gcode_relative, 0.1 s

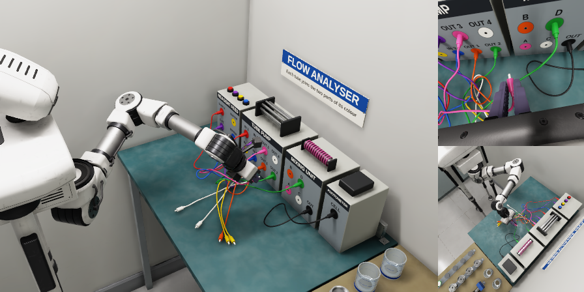R 768 -81 140, 60 11 -79, 17 -99 -1, 10. Base. Camera 149 -954 1028, 40 71 -58, 87 -49 0

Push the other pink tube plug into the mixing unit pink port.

G91 G1 X17.9 Y-7.9 Z-5.0 A0.0 B0.0 C-2.8 S0.3
